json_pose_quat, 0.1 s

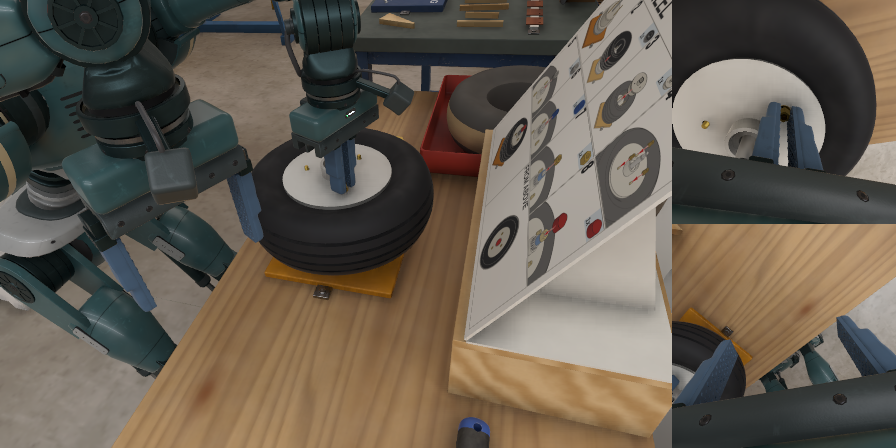R 460 -311 255, 1 0 -100, -50 -87 -1, 97. L 501 -53 158, 0 0 -100, -40 -92 0, 9. Base. Camera 685 -541 529, -29 70 -65, 95 30 -10
{"right": {"position": [0.460, -0.311, 0.255], "rotation": [0.002, -0.966, 0.258, -0.004], "gripper": 0.097}, "left": {"position": [0.501, -0.053, 0.158], "rotation": [0.000, -0.979, 0.206, 0.001], "gripper": 0.009}, "base": [0.000, 0.000, 0.000]}

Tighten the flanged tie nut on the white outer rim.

{"left": {"position": [0.501, -0.053, 0.157], "rotation": [-0.001, -0.895, 0.447, -0.001], "gripper": 0.000}}
